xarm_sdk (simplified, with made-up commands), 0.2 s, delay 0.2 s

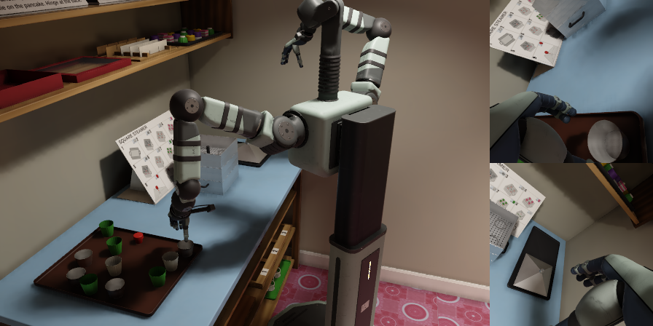R 401 -201 518, -1 0 -100, 100 0 -1, 81, tips 13 -10 103, 18 89 104, 3 90 105, -11 90 102. L 247 469 90, 0 0 -100, -96 27 0, 63, tips 12 -1 105, 20 -77 106, 5 -77 105, -9 -34 55. Base. Camera -771 1059 863, 69 -59 -42, -66 -75 -3
right.set_servo_cartesian([400.8, -201.2, 518.0, -179.4, -0.2, 90.0])
right.set_gripper_position(850)
right.move_thumb(12.5, -10.4, 103.3)
right.move_index(17.7, 89.0, 104.3)
right.move_middle(3.3, 89.6, 105.3)
right.move_ring(-10.5, 89.9, 102.2)
left.set_servo_cartesian([247.0, 469.0, 90.3, -179.9, 0.2, -105.6])
left.set_gripper_position(665)
left.move_thumb(12.2, -1.5, 104.6)
left.move_index(19.7, -77.3, 105.8)
left.move_middle(5.4, -76.8, 105.0)
left.move_ring(-8.5, -34.0, 55.1)
base.move(0.0, 0.0, 0.0)

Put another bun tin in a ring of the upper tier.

right.set_servo_cartesian([401.3, -201.8, 517.7, -179.4, -0.2, 90.0])
left.set_servo_cartesian([243.8, 470.7, 78.7, -180.1, 0.2, -105.8])
left.move_thumb(12.4, -2.2, 104.6)
left.move_index(19.6, -76.7, 105.8)
left.move_middle(5.4, -77.3, 105.0)
left.move_ring(-8.5, -34.0, 55.2)
base.move(-0.2, 0.0, 0.0)
